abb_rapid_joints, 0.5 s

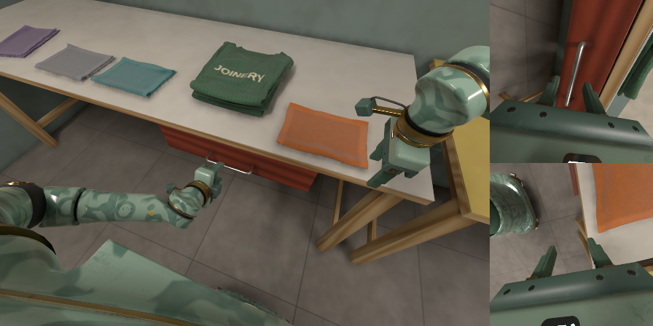R joints 112 35 -107 108 -116 91 -45, 492 -140 918, 8 0 -100, 100 0 8, 60. L joints 24 51 -66 116 -11 -71 19, 463 236 722, 86 1 -51, 52 -1 86, 44. Torso joints 261. Base. Head 22 55. Camera 166 27 1285, 53 21 -82, 37 -93 0
T_ROB_R: MoveAbsJ [112.3,35.0,-106.6,108.1,-115.6,90.8,-45.0], vmax, fine, tool0;
T_ROB_R: g_MoveTo 59.6;
T_ROB_L: MoveAbsJ [23.9,51.2,-66.0,116.4,-11.2,-70.6,19.4], vmax, fine, tool0;
T_ROB_L: g_MoveTo 44.5;
Set_torso [261.2];
Set_base [0.0,0.0,0.0];
Set_head [21.9,55.1];

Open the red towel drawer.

T_ROB_R: MoveAbsJ [112.0,34.9,-106.8,107.9,-115.6,90.7,-45.1], vmax, fine, tool0;
T_ROB_L: MoveAbsJ [25.2,49.2,-65.9,111.7,-12.8,-67.2,19.3], vmax, fine, tool0;
Set_torso [262.0];
Set_base [-0.2,-0.2,0.0];
Set_head [21.8,55.1];
